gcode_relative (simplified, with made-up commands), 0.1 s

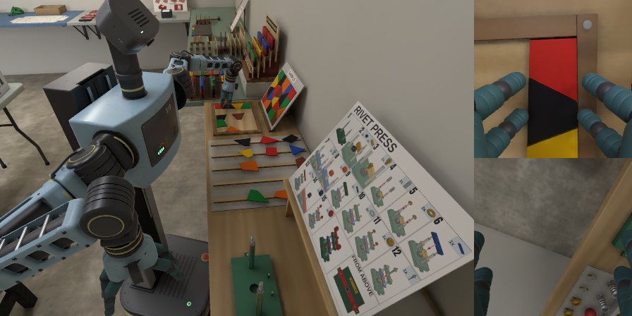R 249 -402 229, 0 0 -100, 73 68 0, 112, tips 19 -66 131, 19 66 131, -19 66 131, -19 -66 131. L 101 707 30, -23 -7 -97, -28 96 0, 46, tips 18 32 131, 19 -31 131, -19 -31 131, -19 31 131. Base. Camera 486 -607 747, -18 75 -63, 97 23 0

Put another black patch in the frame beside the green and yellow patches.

T2 G91 G1 X0.2 Y-1.0 Z-0.6 A0.0 B0.0 C0.0 S49.4
